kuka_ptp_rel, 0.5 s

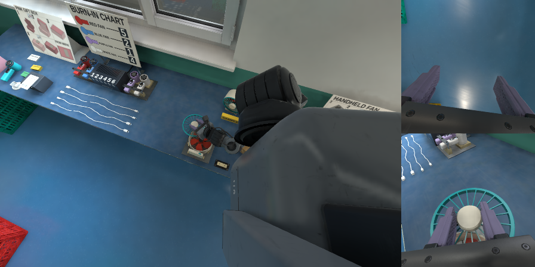R joints -46 30 -26 114 66 -24 -148, 224 -418 139, 62 -57 -53, -68 -74 0, 42. L joints -6 55 -22 107 -63 -41 -107, 326 358 108, 13 -2 -99, -44 -90 -3, 94. Torso joints 558. Base. Head -86 69. Camera 164 -56 925, 3 -36 -93, -100 -7 0

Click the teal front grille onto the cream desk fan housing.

R: PTP_REL {A1 -3.02, A2 -3.41, A3 -7.53, A4 -1.38, A5 1.83, A6 10.39, A7 -2.74}
R: GRIP(32.5)
